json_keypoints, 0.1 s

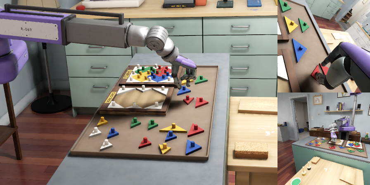R 790 -165 71, 0 0 -100, 91 42 0, 7, tips 15 30 122, 15 66 123, 7 36 87, -9 31 79, -18 32 70. Base. Camera 630 -1771 688, -1 93 -37, 100 -2 -6
{"arm": {"points": [789.9, -165.0, 191.2, 777.6, -170.8, 71.2, 801.7, -159.6, 71.2], "thumb": [14.8, 29.5, 122.1], "index": [15.2, 65.9, 122.7], "middle": [6.6, 36.4, 87.0], "ring": [-9.0, 31.3, 78.8], "little": [-18.0, 32.3, 69.9]}, "base": [0.0, 0.0, 0.000]}

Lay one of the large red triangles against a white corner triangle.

{"arm": {"points": [828.9, -191.8, 183.7, 819.1, -200.2, 63.7, 839.2, -182.5, 63.8], "thumb": [14.9, 29.6, 122.1], "index": [14.9, 66.5, 122.9], "middle": [6.6, 36.5, 87.2], "ring": [-9.1, 31.0, 77.8], "little": [-17.8, 32.6, 70.2]}, "base": [0.1, 0.1, 0.000]}
